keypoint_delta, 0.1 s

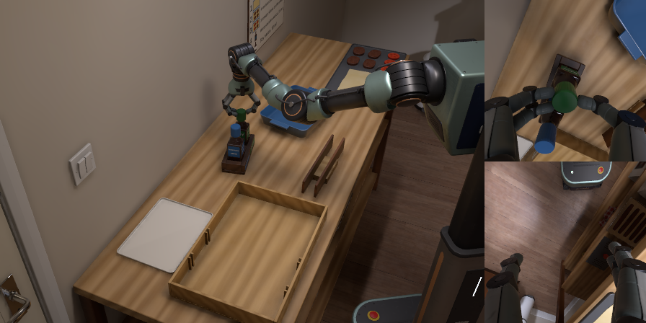R 784 1108 1715, 0 100 0, -99 0 -14, 126, tips 0 -75 146, 12 74 147, -12 74 147. L -4 1067 1593, 0 100 0, 99 0 12, 29, tips 0 24 130, 12 -22 131, -12 -22 131. Base. Camera 1229, 0 63 78, 100 0 0

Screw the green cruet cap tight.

R500500500t500500500i500500500m500500500 L500500500506499500497499501t500502499i500501499m500501500 B500500500
